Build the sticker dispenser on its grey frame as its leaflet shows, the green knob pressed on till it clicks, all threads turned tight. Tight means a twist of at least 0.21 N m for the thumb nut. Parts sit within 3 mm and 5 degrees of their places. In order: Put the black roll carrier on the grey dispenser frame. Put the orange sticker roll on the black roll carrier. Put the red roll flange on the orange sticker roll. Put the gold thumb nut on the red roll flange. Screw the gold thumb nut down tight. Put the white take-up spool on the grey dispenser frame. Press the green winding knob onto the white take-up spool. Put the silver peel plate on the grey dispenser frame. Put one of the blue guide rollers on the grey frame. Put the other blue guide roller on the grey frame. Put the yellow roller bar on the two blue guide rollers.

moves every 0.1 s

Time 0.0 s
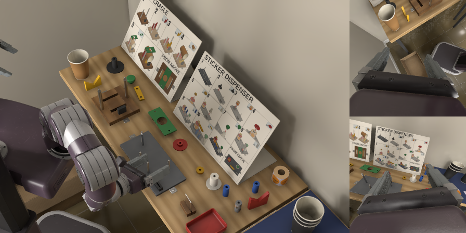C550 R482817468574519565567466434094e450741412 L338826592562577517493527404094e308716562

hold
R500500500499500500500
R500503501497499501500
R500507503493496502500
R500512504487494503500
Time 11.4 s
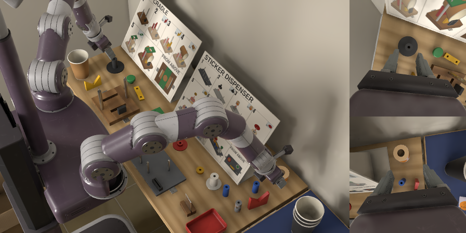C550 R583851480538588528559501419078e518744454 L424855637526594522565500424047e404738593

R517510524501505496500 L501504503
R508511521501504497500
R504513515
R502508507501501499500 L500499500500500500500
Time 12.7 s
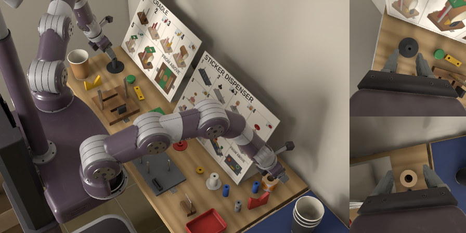C550 R587856488542586527554500416078e519753461 L425856637526594522565500424047e404739593

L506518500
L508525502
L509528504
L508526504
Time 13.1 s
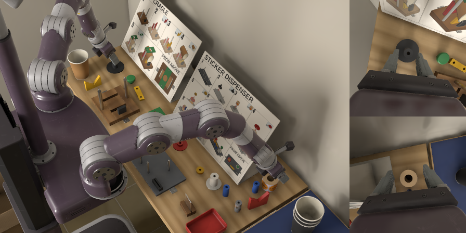C550 R587856488542586527554500416078e519753461 L428866638526594522565500424047e407749596

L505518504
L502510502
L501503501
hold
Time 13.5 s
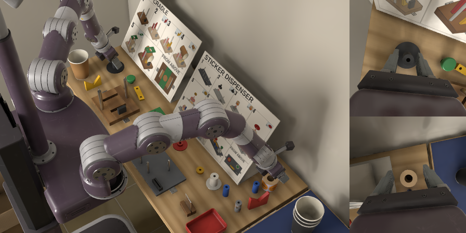C550 R587856488542586527554500416078e519753461 L429872640526594522565500424047e408755598

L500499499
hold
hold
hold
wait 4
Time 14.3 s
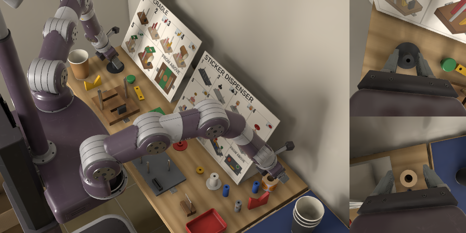C550 R587856488542586527554500416078e519753461 L430872640526594522565500424047e408755598

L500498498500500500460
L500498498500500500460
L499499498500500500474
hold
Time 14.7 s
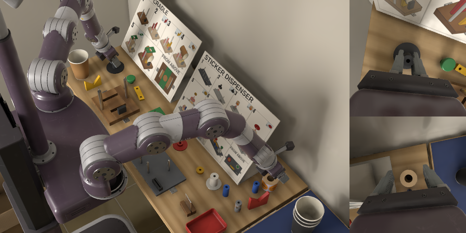C550 R587856488542586527554500416078e519753461 L430872640526594522565500424024e408754597

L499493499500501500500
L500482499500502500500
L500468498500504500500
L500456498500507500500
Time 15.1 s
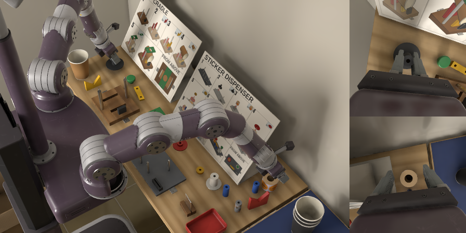C550 R587856488542586527554500416078e519753461 L430865640527594521563500422024e408748596

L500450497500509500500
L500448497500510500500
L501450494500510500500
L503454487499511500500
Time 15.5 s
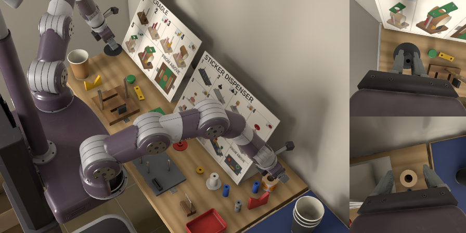C550 R587856488542586527554500416078e519753461 L430843639529594518551501414024e406731589

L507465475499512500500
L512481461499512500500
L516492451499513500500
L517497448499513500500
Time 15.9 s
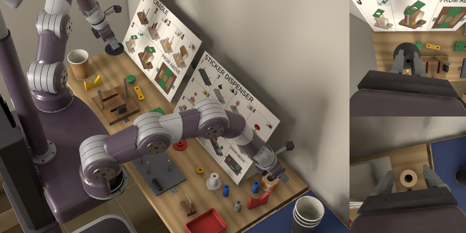C550 R587856488542586527554500416078e519753461 L435833624532594512535500406024e408720581

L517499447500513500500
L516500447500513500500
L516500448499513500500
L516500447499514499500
